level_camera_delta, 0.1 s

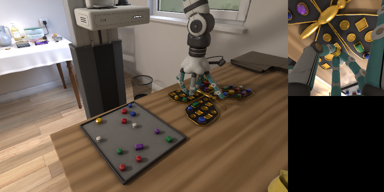R 187 345 607, 0 100 0, -80 0 -60, 15, tips 0 -16 146, 110 -36 132, 9 13 147, -9 13 146, -109 -35 133. Camera 385, -1 52 86, 100 2 0

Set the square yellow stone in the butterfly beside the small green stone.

R499501500500510500497t500502499i500500500m499498499r501498499l500500499
